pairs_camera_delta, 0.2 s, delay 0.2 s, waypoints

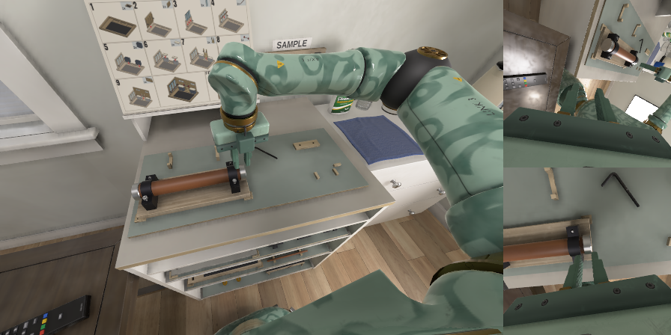R -25 -14 450, -1 62 78, 94 -26 22, 18. L -416 85 269, 58 35 73, 74 -61 -29, 30. Base. Head -20 49. Camera 444, 0 -65 -76

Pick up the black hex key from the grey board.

R: position x=+47 y=-33 z=+54 rotation rx=+5.1 ry=-13.4 rz=-8.4 | L: position x=+0 y=+0 z=+0 | base forward=+0 left=+0 turn_left=+0.0
